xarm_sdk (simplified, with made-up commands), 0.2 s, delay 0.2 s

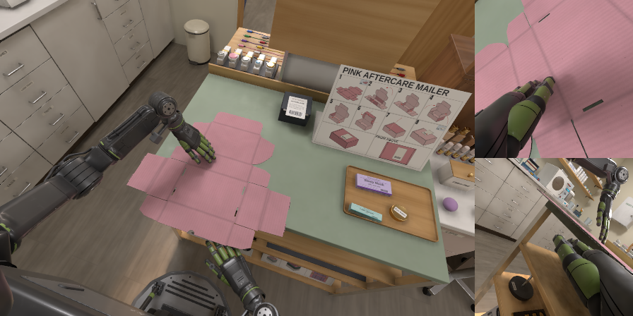R 261 -129 755, 29 37 -88, 53 71 47, 30, tips 55 104 74, 27 143 97, 5 154 102, -18 145 98, -39 121 88. L 554 135 873, -3 31 -95, -14 94 31, 30, tips 56 -104 74, 27 -143 97, 4 -155 100, -18 -145 98, -39 -120 88. Base. Camera 146 -167 1580, 54 13 -83, 32 -95 5
right.set_servo_cartesian([260.9, -128.6, 755.1, 152.1, 0.6, 142.9])
right.set_gripper_position(262)
right.move_thumb(55.4, 103.8, 74.2)
right.move_index(26.9, 143.3, 97.0)
right.move_middle(4.7, 153.5, 101.9)
right.move_ring(-17.8, 145.0, 97.8)
right.move_little(-39.3, 120.7, 88.1)
left.set_servo_cartesian([554.0, 135.0, 872.8, 161.8, 0.7, -171.8])
left.set_gripper_position(270)
left.move_thumb(55.9, -103.5, 74.3)
left.move_index(27.0, -143.3, 96.9)
left.move_middle(4.3, -154.7, 99.8)
left.move_ring(-17.6, -144.7, 97.5)
left.move_little(-39.3, -120.5, 88.4)
base.move(0.0, 0.0, 0.0)

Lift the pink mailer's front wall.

right.set_servo_cartesian([262.7, -126.7, 760.0, 152.0, 0.5, 143.4])
right.set_gripper_position(258)
right.move_thumb(55.4, 103.7, 74.3)
right.move_middle(4.8, 153.1, 102.8)
right.move_ring(-17.8, 144.8, 97.0)
right.move_little(-40.2, 122.8, 85.2)
left.set_servo_cartesian([552.3, 136.5, 868.3, 160.1, 0.3, -171.6])
left.set_gripper_position(244)
left.move_index(27.0, -144.1, 96.3)
left.move_middle(4.3, -149.2, 106.2)
left.move_ring(-17.8, -144.8, 97.8)
left.move_little(-40.3, -122.8, 85.2)
